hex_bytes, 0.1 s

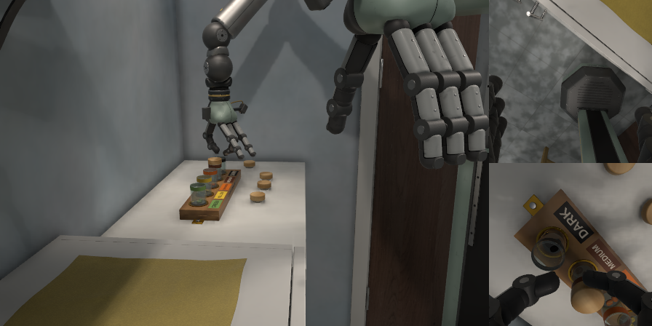R -70 269 1184, 0 100 1, 71 0 -71, 21, tips 0 -19 133, 23 101 131, 0 19 136, -23 103 129. L 128 70 391, 0 100 0, -41 0 91, 126, tips 0 76 145, 23 -74 147, 0 -74 147, -23 -74 147. Base. Camera 360, 0 25 97, 100 2 0

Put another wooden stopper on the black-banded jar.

91279B80F800800800AEA8007D18018008008008008207F48008008007FC7FF7FF800800800000800800800800800800800800800800800800800800800
